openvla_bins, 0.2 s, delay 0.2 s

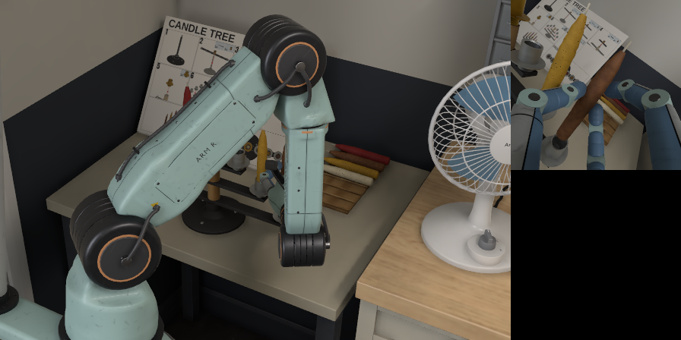R 67 -7 1562, -5 -54 84, 100 -2 4, 22, tips 0 -21 146, 17 10 145, -15 9 144. Base. Camera 1039, 2 -83 -55

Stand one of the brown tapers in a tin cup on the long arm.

128 130 129 129 129 127 13 128 128 128 128 128 128 128 128 128 128 128 128
